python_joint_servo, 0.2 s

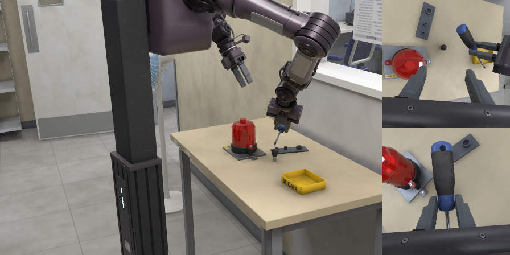R joints 51 56 -99 108 -18 -16 -99, 409 -97 931, 29 51 -81, 63 -74 -23, 26. L joints 83 59 -108 129 -42 -19 -41, 383 78 1070, 23 -44 -87, -22 -89 40, 60. Torso joints 921. Base. Camera -651 -1378 1476, 45 84 -31, 87 -49 -5
right.servo_j([0.895, 0.985, -1.723, 1.881, -0.322, -0.281, -1.723])
right.gripper.move(0.026)
left.servo_j([1.450, 1.023, -1.879, 2.260, -0.732, -0.324, -0.712])
left.gripper.move(0.060)
torso.move(0.921)
base.move(0.000, 0.000, 0.000)

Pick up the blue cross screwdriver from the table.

right.servo_j([0.925, 1.026, -1.728, 1.875, -0.298, -0.049, -1.915])
right.gripper.move(0.000)
left.servo_j([1.457, 1.042, -1.839, 2.231, -0.730, -0.176, -0.666])
